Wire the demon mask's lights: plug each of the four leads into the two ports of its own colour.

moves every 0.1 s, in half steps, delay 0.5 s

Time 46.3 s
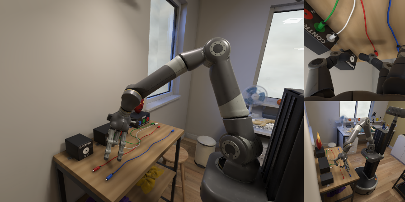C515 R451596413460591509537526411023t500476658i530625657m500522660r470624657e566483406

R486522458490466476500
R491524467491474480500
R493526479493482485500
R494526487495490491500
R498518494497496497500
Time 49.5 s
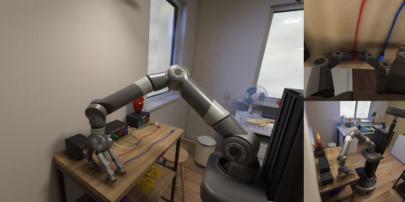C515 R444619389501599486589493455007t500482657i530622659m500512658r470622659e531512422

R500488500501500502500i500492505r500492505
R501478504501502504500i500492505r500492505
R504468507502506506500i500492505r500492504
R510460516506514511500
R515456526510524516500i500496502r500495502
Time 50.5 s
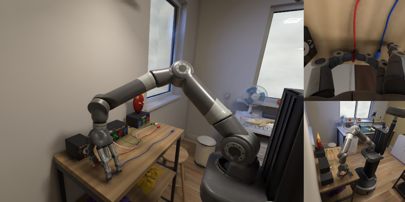C515 R445612391495599489586498449005t500483657i530601674m500512659r470598675e537506420

R533490565494552525500i500497501
R532494569487552519500
R533496571479552513500
R533502573470548510500
R532506569460544507500
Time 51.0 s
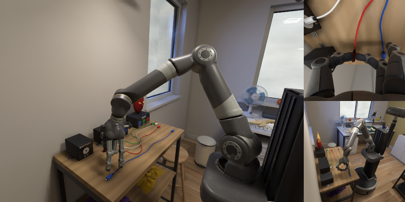C515 R451604404469595504557522421005t500483657i530598675m500512659r470595676e558488412

R527508567452538502500e535526579
R524512566447534499500
R522514560442530497500
R522514558439526495500
R517514556441520495500
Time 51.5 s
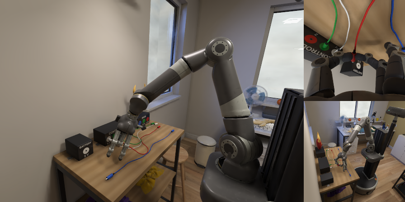C515 R460602423456590508508513401005t500483657i530595676m500512659r470595676e571483408

R510516549445516493500
R504516543453514493500
R498516537464510493500
R493514528475506496500
R488512521484504497500
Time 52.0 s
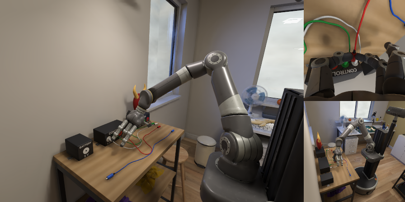C515 R468605440455586476475463411005t500483657i530595676m500512659r470595676e581496435

R489508512491502499500
R494504506
hold
hold
R495502504504496505500
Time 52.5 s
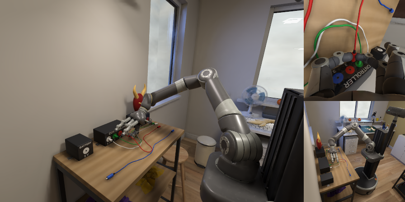C515 R468609451455573449463433436005t500483657i530595676m500512659r470595676e582515453

R488504508507492508500
R485504511504494507500
R483500512
R483500512
R482500510
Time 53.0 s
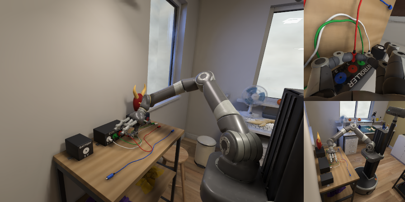C515 R467610453455571446462430439005t500483657i530595676m500512659r470595676e580518455

R485500507
R489500506
R493500504
R493500504
R493500504
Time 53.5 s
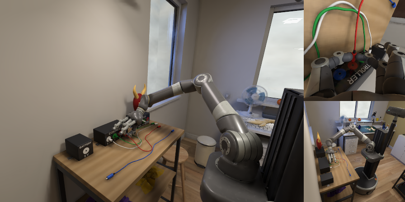C515 R463610456454571446468431435005t500483657i530595676m500512659r470595676e577522457

R493500504
R492500507
R491500510
R491500510
R489500510
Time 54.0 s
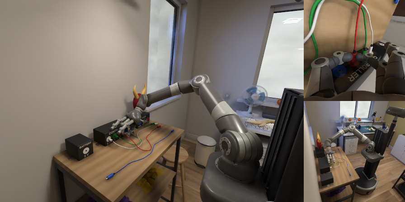C515 R460611457454571446468431435005t500483657i530595676m500512659r470595676e575524457

R487500511
R487500511
R487500513
R486500513m500471479
R486500513
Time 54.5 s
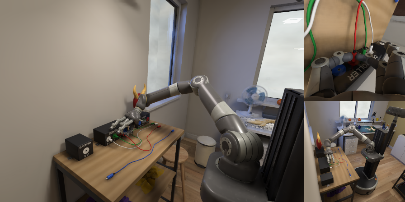C515 R458611458454571446468431435005t500484657i530595676m500512659r470595676e573525458

hold
hold
R494500508
R501500504
R504500501
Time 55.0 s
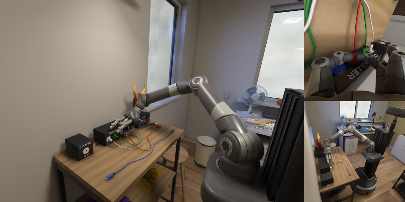C515 R457610458455571446468430436005t500484657i530595676m500512659r470595676e572526458

R504500501
R504500501
hold
hold
R503500501t500509495m500484491
R501500502t500500499m500499500
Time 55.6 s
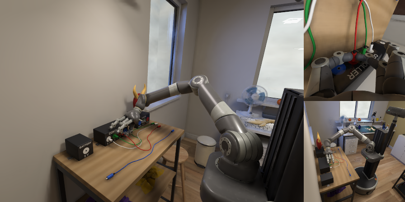C515 R458610458454571447468431435005t500484657i530595676m500512659r470595676e573524458

Rt500498500m500501500
R501502502t500497500m500502500
Rt500496500m500503500
Rt500495500i500509496m500505500r500509496
Rt500497501i500519490m500505500r500519490
R502498499i500520489m500505500r500523486
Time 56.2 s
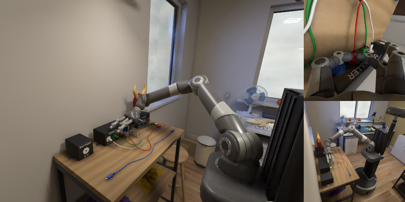C515 R458610458454571447468431435006t500483657i530595676m500512660r470595676e573525458

R510492503i500515490m500502500r500518487
R522484507501504497500i500509493
R535478511503512490500t500501500m500499500r500507494
R545474514507522483500t500497500i500505496m500503500r500505496
R546478518509530478500t500494500i500505496m500505500
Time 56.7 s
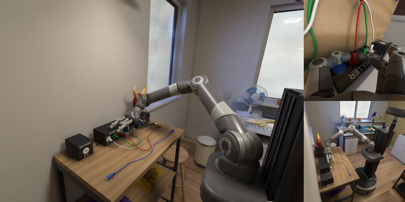C515 R458611459454571447468431435017t500478657i530603672m500518660r470603673e573525458

R546482516509536478500i500505496m500505500
R544486517509542478500i500505495
R542488517511546477500
R538492519512546479500m500501500
R536494518511548483500
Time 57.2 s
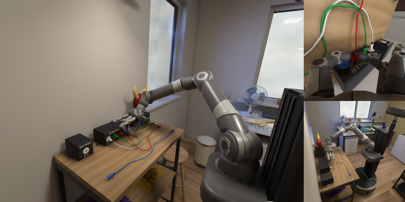C515 R465606461454576453457435437020t500478658i530618663m500520660r470623658e578516453

R538496519510550486500
R536496518511550488500
R534496520510550492500
R536498519509550495500
R537498521508552497500
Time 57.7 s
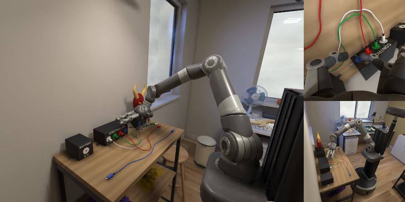C515 R477603467458588479423453457030t500472658i530624657m500525660r470624657e581496435

R536498524508552499500
R538500525505552503500
R539500529504552505500
R541500535502554506500
R542498536498554507500
